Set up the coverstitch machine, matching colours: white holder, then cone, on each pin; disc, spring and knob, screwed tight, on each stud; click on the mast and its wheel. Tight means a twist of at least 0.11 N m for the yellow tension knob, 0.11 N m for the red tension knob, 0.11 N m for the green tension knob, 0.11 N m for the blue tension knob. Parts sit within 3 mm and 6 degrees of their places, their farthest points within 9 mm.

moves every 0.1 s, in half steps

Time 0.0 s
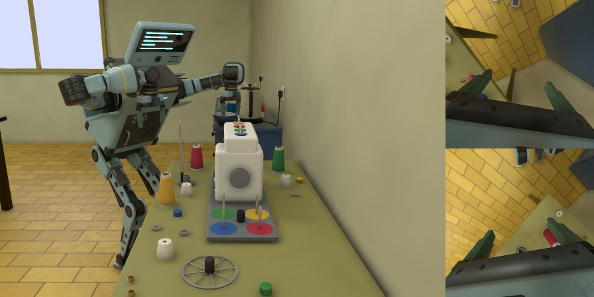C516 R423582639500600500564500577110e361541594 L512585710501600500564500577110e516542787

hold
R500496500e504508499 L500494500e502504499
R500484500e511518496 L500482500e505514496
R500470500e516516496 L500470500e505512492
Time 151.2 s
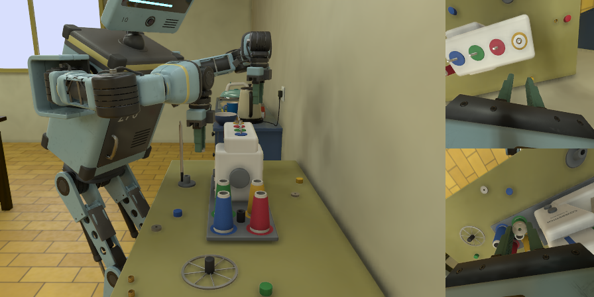C516 R483575524500600501522499598028e441526458 L533550586500600500545500589026e521515660

R549444576500490500500e561460567 L509490605500486500500
R554444572500490500500 L510490603500486500500
R561440567499490498500 L511490598502486499500
R564446564500490500500 L510494586503488501500
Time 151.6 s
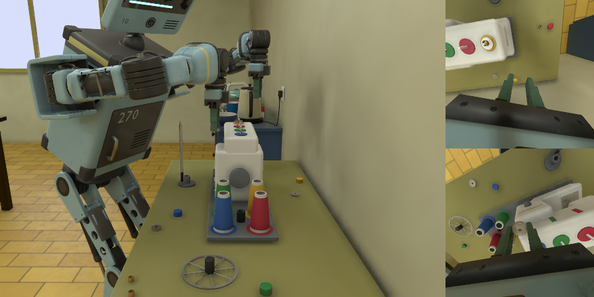C516 R493564539499600501515499599028e454518475 L535548606501600500536500593026e511518679

R568448562502490499500 L509494569501492502500
R572452561501490497500 L505496547500494500500
R570464557499492498500 L502500529
R555494546499492498500 L503500514502498499500
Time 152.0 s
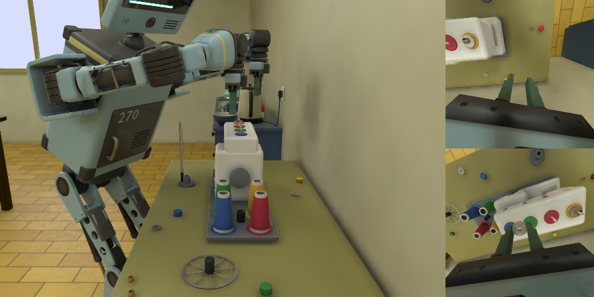C516 R509552554498600501507499600028e462513494 L536547620500600500531500595026e506520686

R537522531499494498500
R520530514
R508526504
R500516500
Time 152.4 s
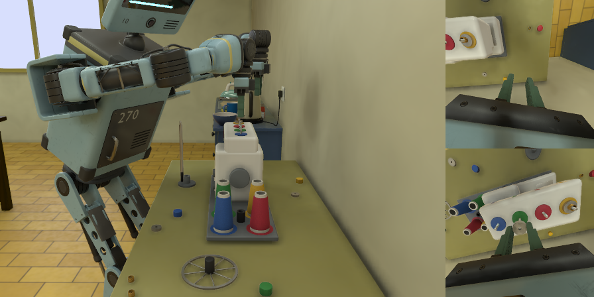C516 R514557559499600501504499600028e464515500 L537547621500600501530499595026e506520686

hold
hold
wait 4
R502506499
R502512499
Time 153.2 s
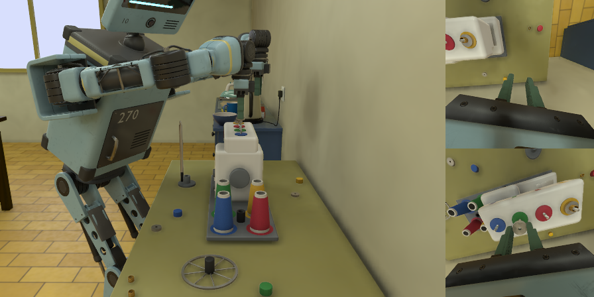C516 R514559559499600501504499600028e464516500 L537547621500600500530499595026e506520686

R502516499
R500516500
R500526500
R501538497 L500502500
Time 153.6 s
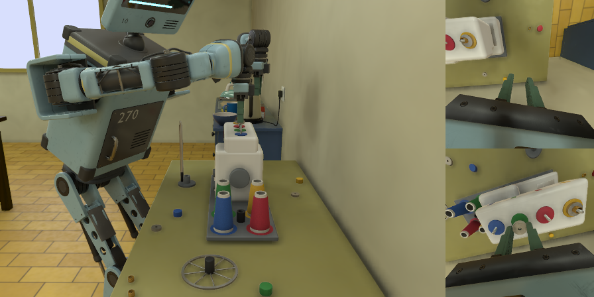C516 R514563559499600501504499600028e465518499 L536547621500600500530499595026e506520686

R502532499
R501526497
R501516497
R502508499500498500500
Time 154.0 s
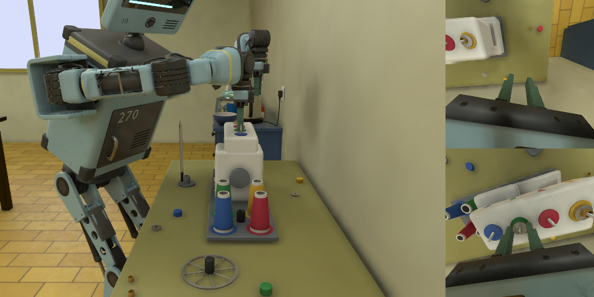C516 R514567559499600501504499600028e465520499 L536547621500600500530499595026e506520686

hold
hold
R502494499 L502500499
R502480499
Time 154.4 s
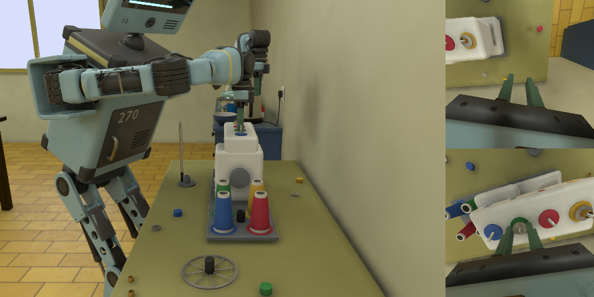C516 R514567559499600501503499600028e465520499 L536547621500600501530499595026e506520686

R502468499
R502466499
R502470499
R502476499
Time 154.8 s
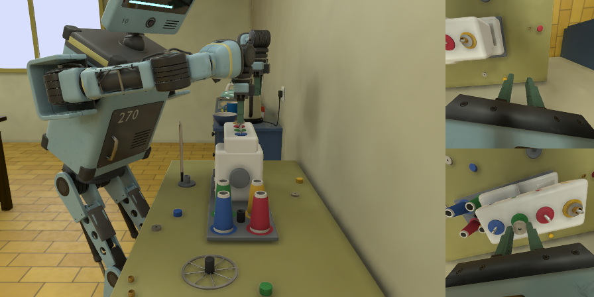C516 R514561559499600502503499600028e464517500 L536547621500600500530499595026e506520686

R502484499
R500490500
hold
hold
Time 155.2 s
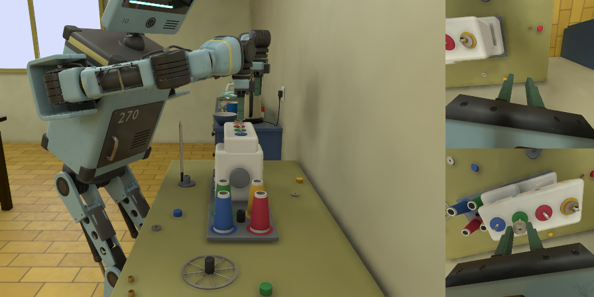C516 R514558559499600501503499600028e464516500 L537547621500600500530499595026e506520686

hold
R498500501
R496502501
R496506501
R498514501
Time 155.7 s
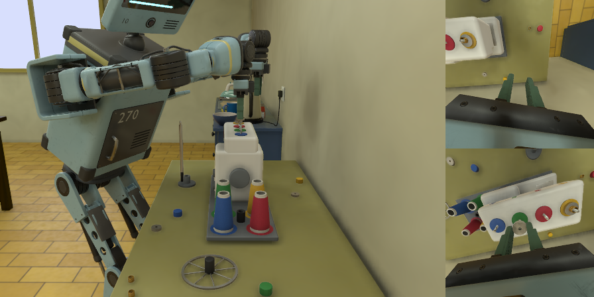C516 R514559559499600501503499600028e464516500 L537547621500600500530499595026e506520686

R500524500
R500532500
R500532500
R500526500
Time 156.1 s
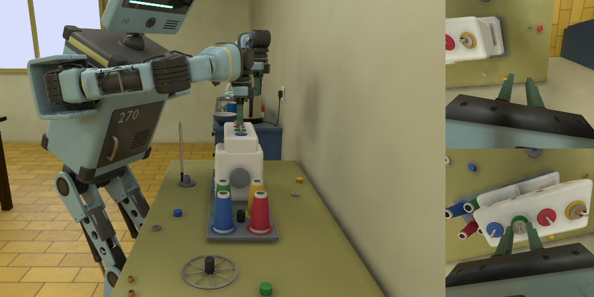C516 R514565559499600501503499600028e465519499 L537547621500600501530499595026e506520686

R498516501
hold
hold
R500500500500500500512
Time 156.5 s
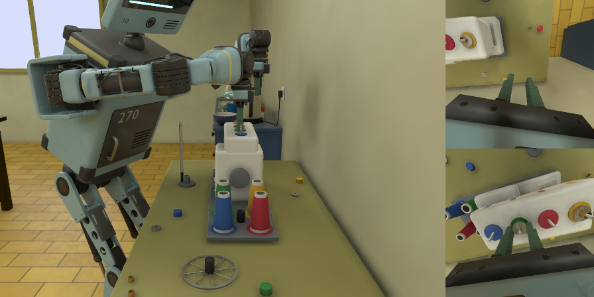C516 R514567559500600501503499600028e465520498 L537547621500600500530499595026e506520686

hold
hold
hold
R500496500
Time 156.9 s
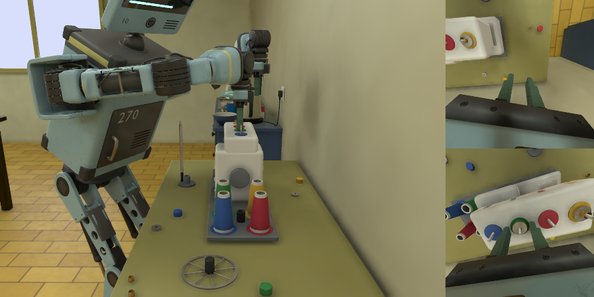C516 R514567559499600501503499600040e465520498 L537547621500600500530499595026e506520686

R500480500
R497462497500502500490
R482456479500504500500
R464462456500508500500
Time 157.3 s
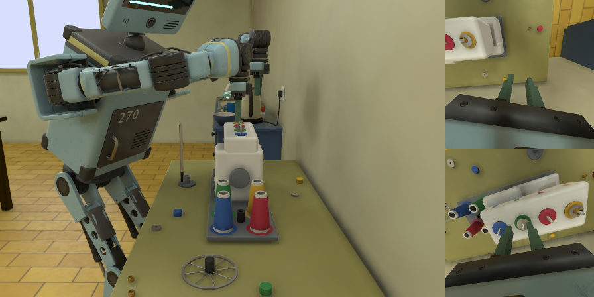C516 R511559556500600501506499600030e464517497 L537547621500600500530500595026e506520686

R450490433500512500500
R439516422501512502500
R434530420501512502500e454514404
R434536420501514502500
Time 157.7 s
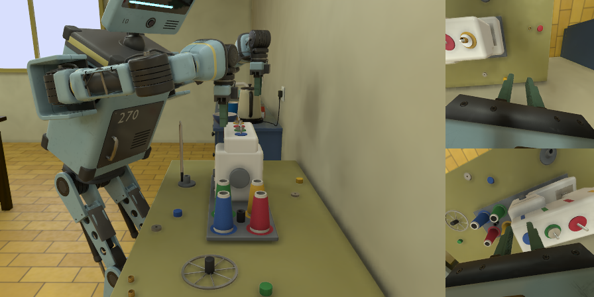C516 R498562539500600501515499599030e456518477 L537547621500600500530500595026e506520686

R434540420501514502500
R436540419501512502500
R438542418500512500500
R440542418500514500500
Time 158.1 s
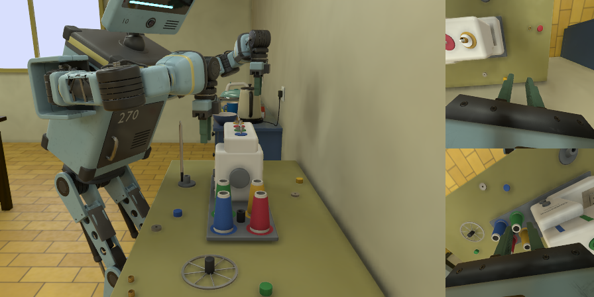C516 R486570523500600502524498597030e442523459 L537547621500600500530500595026e506520686

R442542419501514502500
R445542416499512503500e416520439
R448542412498512501500e412516447
R449540414500512500500e408518453
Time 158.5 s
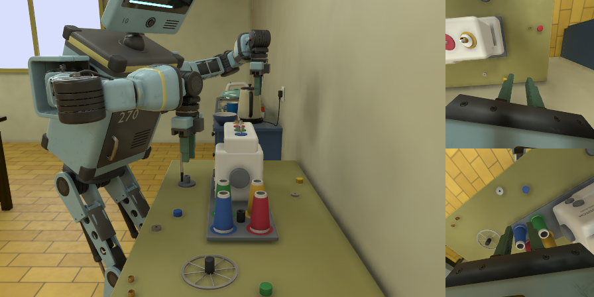C516 R473580502500600501534499594030e423528445 L537547621500600500530500595026e506520686

R450542412501512502500
R456540410500514500500
R458542409500514500500
R460542408498512501500
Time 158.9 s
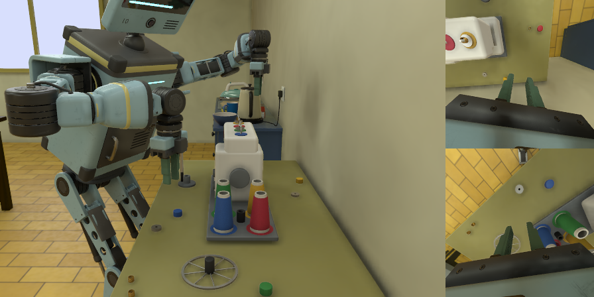C516 R464590482501600502544498590030e402533437 L537547621500600500530500595026e506520686

R464540407498512501500
R465540404500512500500
R467542405500514500500e431504498
R467544404498514501500e441500501
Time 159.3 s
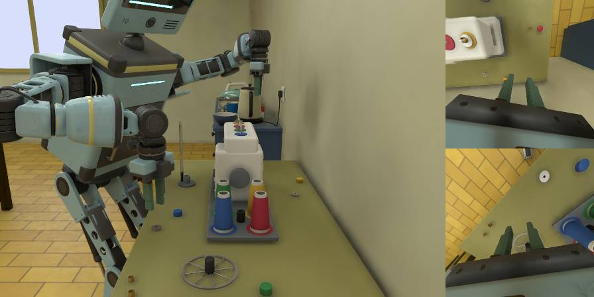C516 R457599461500600501552498585030e385535436 L536547621500600500530500595026e506520686

R469546405498512501500
R468548407500512500500
R470552413500512500500
R472556419497512499500
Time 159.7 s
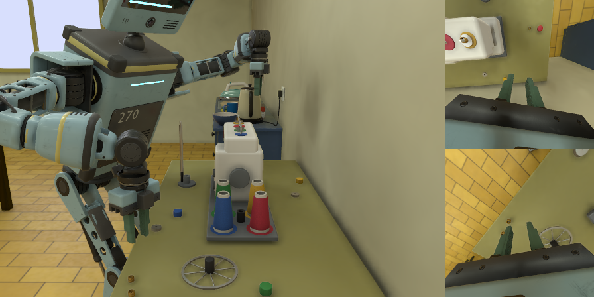C516 R450610441500600502560498580030e375537436 L536547621500600500530499595026e506520686

R480558439497510499500
R487556460500510500500
R496544482
R499530496
